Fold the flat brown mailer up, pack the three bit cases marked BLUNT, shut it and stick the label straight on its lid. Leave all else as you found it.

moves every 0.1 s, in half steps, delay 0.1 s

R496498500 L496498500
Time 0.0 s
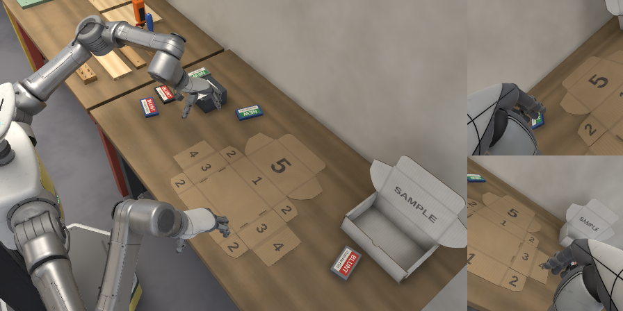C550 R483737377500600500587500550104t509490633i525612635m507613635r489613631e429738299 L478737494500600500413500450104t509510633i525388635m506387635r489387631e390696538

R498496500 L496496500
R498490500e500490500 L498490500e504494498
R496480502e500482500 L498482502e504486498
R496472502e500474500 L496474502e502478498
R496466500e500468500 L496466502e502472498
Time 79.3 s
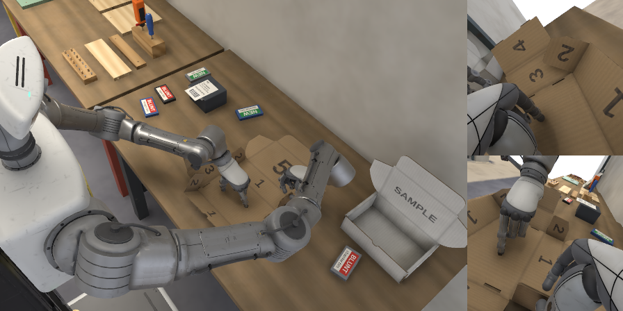C550 R551777438484598487437500578004t517536622i518566624m507547580r489544572e530702360 L507788442501600500420501559058t510500635i516399637m507452572r489455564e402737477

R498506500t501505500i501495500 Lt499497500i500502500
R498506500t501505500i501494500 Lt499500500i500499500m500500499
R498506500t501505500i501494500 Lt499499500m500501502r500501501
R498506500t500502500i500497499 Lt500494501i501503500
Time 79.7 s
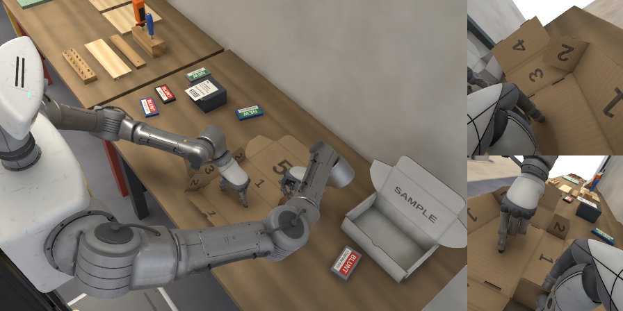C550 R551779438484598487437500578000t518542623i519560625m507547580r489544572e529702361 L507788442501600500420500560058t510500635i516400638m507452569r489454562e402737477

R498506500t501507497i501493496m500500499r500500499 Lt500493501i501505501m500499500r499500500
Rt502515493i503486491m500500497r500500497 Lt499494501i500505501m500499498r500499499
R496502498502500496500t502521489i504481487 Lt499497500i500502500r500499498
R494498496507500488500t502520490i504482488m500500497r500500497 Lt499499500i500499500r500500499
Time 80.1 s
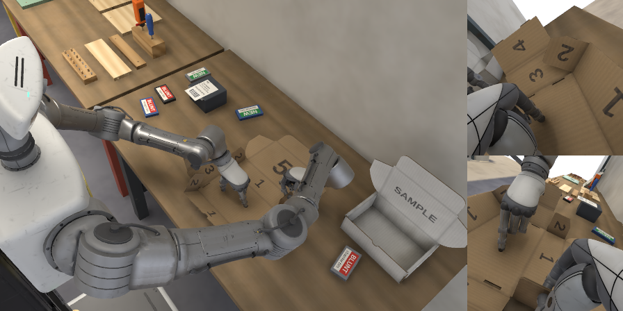C550 R551780438484598487437500578000t519544622i519558623m507547578r489544570e529703362 L507788442501600500420500560057t510500635i516400638m507451569r489454562e402737477

R491494491513500481500t502520490m500500497r500500497 Lt499495500i500503500m500500501
R487490485520500475500t502520491m500500497r500500497 Lt500491501i501506501m500501500
R481488483524500474500t502520491m500500497r500500497 Lt500491501i501505501m500500499
R479490483526500472500t502520490m500500497r500501497e512508405 Lt499493501i500503500
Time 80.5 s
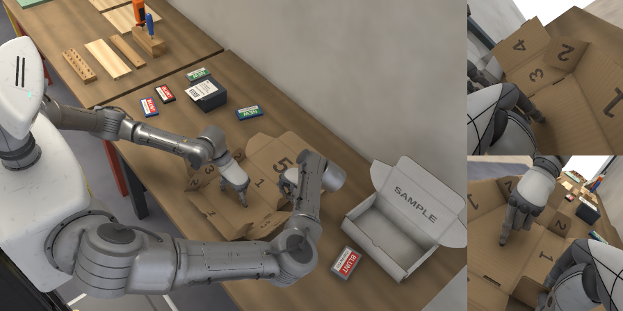C550 R550779437499600498437501578000t519544622i520558623m507547574r489544566e533705347 L507788442501600500420500559057t510500635i516402638m507452569r489454561e402737477

R477492482528500472500t502520490i504481488m500500497r500501497e506508408 Lt499494501i500501500r500499499
R475494480528500472500t502520490m500500497r500501497 Lt499494501
R473494480526500472500t502520490m500500497r500501497 Lt499493501i500502500
R473498482526500470500t502520490m500501497 Lt499490501i500505500
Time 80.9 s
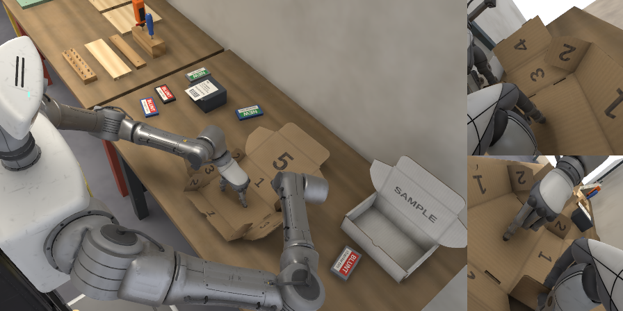C550 R547777434520596517437499578000t519544622i519558623m507547570r489545562e535707327 L507788442501600500420501560057t510501635i517403638m507452568r489453560e402737477

R473500482524500472500t502520490r500501498 Lt500487501i500507500
R469504480520500477500t502520490 Lt500486501i500507500
R467508478515500485500t502520490 Lt500486501
R466512476509500491500t502520490r500501500 Lt499486501
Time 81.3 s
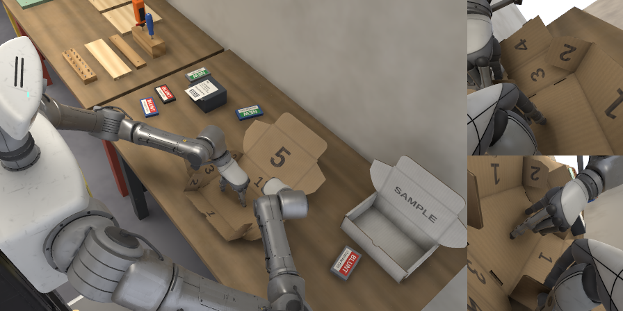C550 R542775431538587532437499578000t519544622i519558623m507548568r489546560e530713314 L507788442501600500420501559055t510500635i516406638m507452568r489453560e402737477

R466518476t502520490 Lt499487501
R468526476498498504500t502520490 Lt499488501i500503500
R470532476493498510500t502520490 Lt499489501i500502500
R473538478489500511500t502520491 Lt499489501
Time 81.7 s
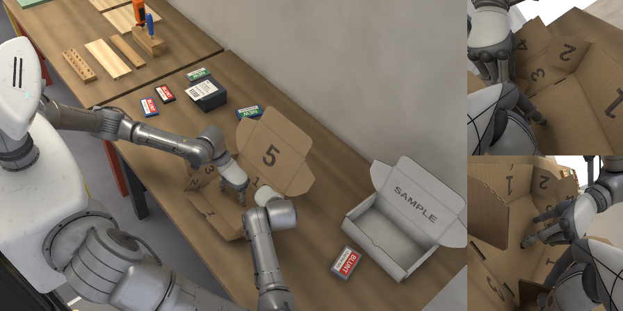C550 R536778427539586534437498578000t519544622i519558623m507548568r489547560e526718307 L506788442501600500420501559054t510500635i516407639m507452568r489453560e402737477

R481534485489500511500t502520490i504482489 Lt499489501
R490524493t502520490 Lt499489501i500501500
Rt502520490 Lt499489501
Rt502520490 Lt499489501
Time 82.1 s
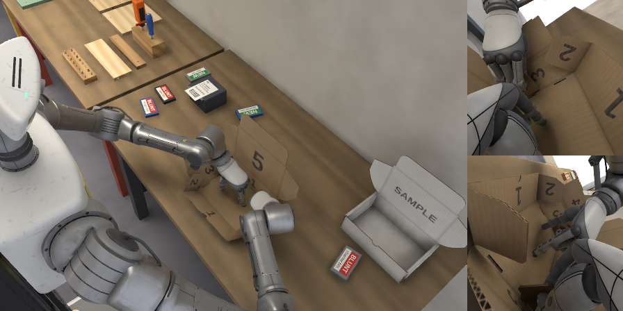C550 R533782424534589530437498578000t519544621i519558623m507548568r489547560e526718306 L506788442501600500420501559054t510500635i516407639m507452568r489453560e402737477

R500508502498500502500t502520490 Lt499489501
Rt502520490 Lt499489501
Rt502520490 Lt499490501
Rt502520490 Lt499490501
Rt502520490 L490512505t499492501i500498500m500500501r500501502
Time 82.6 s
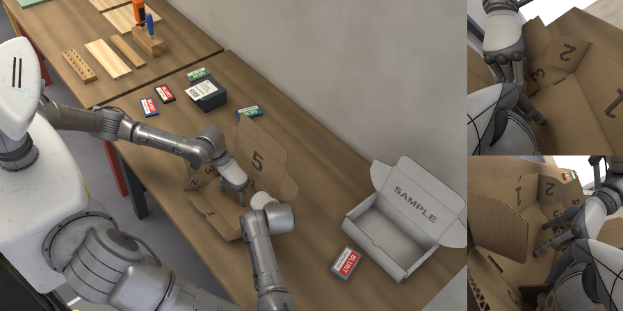C550 R533782424534590529437498578000t519544621i520558623m507548568r489547560e526718306 L506788442501600500420501559055t510500635i516407639m507452568r489453560e402737477

Rt502520490 L487498509t499499500i500491498m500501506r500502505
Rt502520491 L483470515t499507499i500485497m500502509r500503509
Rt502520491 L479438521i500485497m500501511r500502509
Rt502520491 L481434519502500496500t500502499i500492498
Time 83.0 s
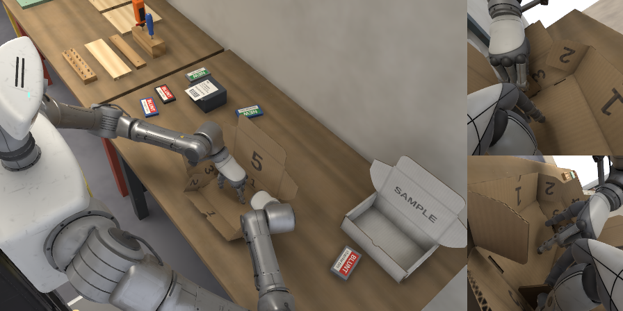C550 R533782424533590529437498578000t519544621i520557623m507548568r489547560e526718306 L504784445501600499419502559060t510501635i516398637m507453575r489456567e400737479

Rt502520490 L486454507504502494500t501494499i500502499
Rt502520490 L490470501506504494500t502491499i500507499
Rt502520490 L490474501508504495500t502491499i500505499
Rt502520490 L490474499509504493500t502491496i500503498
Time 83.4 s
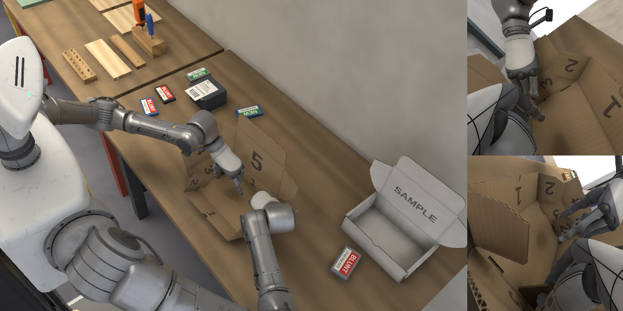C550 R533782424534590529437498578000t519544621i520557623m507548568r489547560e526718306 L502774447505600503421502561053t511496634i516401637m507453581r489456571e397733483

Rt502520490 L490476499507504492500t502491493i500504499
Rt502520490 L488478501507504492500t503490490i500507496
Rt502520490 L488478501509504493500t502490492i500510493
Rt502520490 L486480501509504493500t502490495i500510490
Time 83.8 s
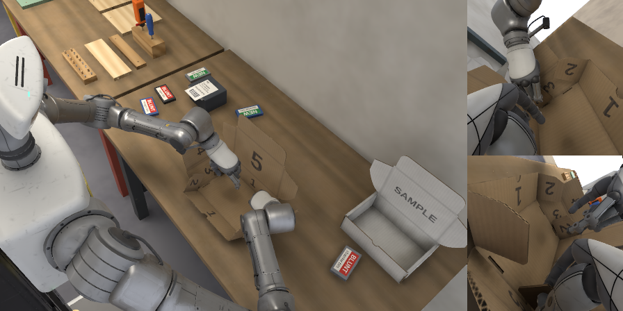C550 R533782424534590529437498578000t519544621i520557623m507548568r489547560e526718306 L500769447511599508422503563037t514484625i516408634m507453581r489456571e394733485

Rt502520490 L486484501509502493500t501492498i500509491
Rt502520490 L484486501508502495500i501509495
Rt502520490 L482486501508504495500t500498500i501510498
Rt502520490 L482488501507504492500i501511500
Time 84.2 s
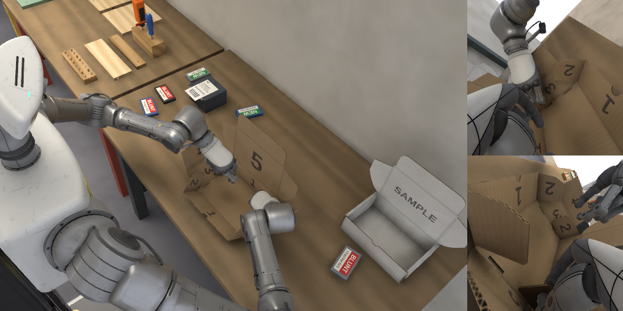C550 R533782424534590529437498578000t519544621i520557623m507548568r489547560e526718306 L497765448517598514424503565022t516475622i517421624m507453581r489456571e391732486

Rt502520490 L482490501507504492500t500498500i500505500
Rt502520490 L480492503509504493500t501497500i501504500
Rt502520490 L478492501509504493500t500496500i500502500
Rt502521490i504482490 L478494501509504493500t501496500
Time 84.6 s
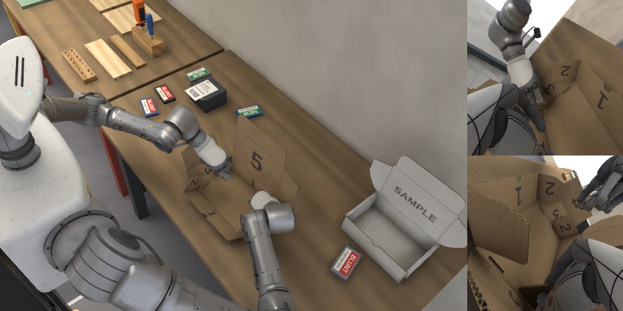C550 R533782424534590529437498578000t519544621i520557623m507548568r489547560e526718306 L493763448523595519426504567016t516473622i518428624m507453581r489456571e386732487

Rt502521490 L478496503509504493500t500493498i501508497m500500499
Rt502521490 L476498502508504495500t500499500i500501500
Rt502521490 L476500502508502495500t500499500i500499500
Rt502521490 L476502502507504492500
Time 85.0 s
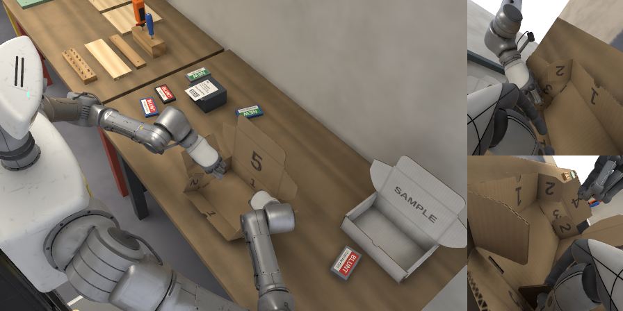C550 R533782424534590529437498578000t519544622i519557623m507548568r489547560e526718306 L489762449528593524428503570009t517468622i518433623m507453580r489456571e380733488

Rt502521490 L474504504507504492500m500500501
Rt502521490 L472504502509504493500
Rt502521490 L470508502509504493500
Rt502521490 L472508502509504493500
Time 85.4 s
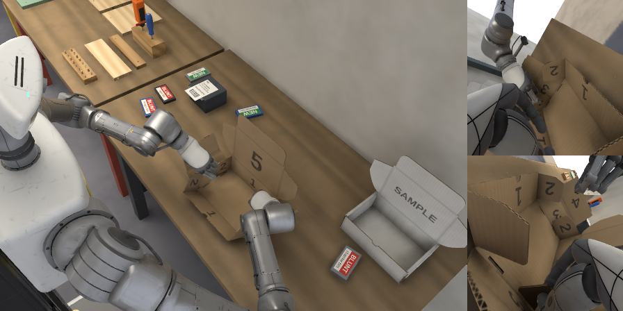C550 R533782424534590529437498578000t519544622i519557623m507548568r489547560e526718306 L484763450534589529431503572010t517468622i518430623m507453580r489456571e373734487

Rt502521490 L472508502509502493500
Rt502521490 L472508504509502493500
Rt502521490 L470506504509504493500
Rt502521490 L470506502508504495500
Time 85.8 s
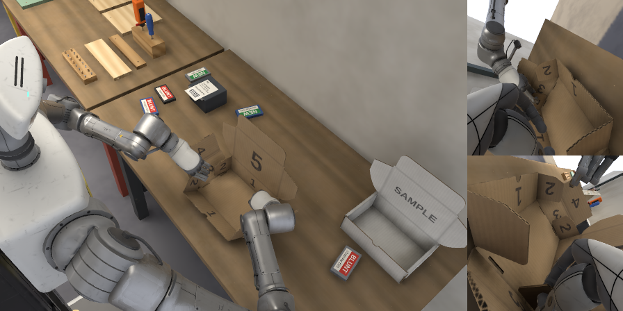C550 R533782424534590529437498578000t519544622i519557623m507548568r489547560e526718306 L478765451540585533432503574010t517468622i518430623m507453580r489456571e364735485

Rt502521490 L472508502508504495500
Rt501521490 L482504503504502494500
Rt501521490 L492502499
Rt501521489 L498500500
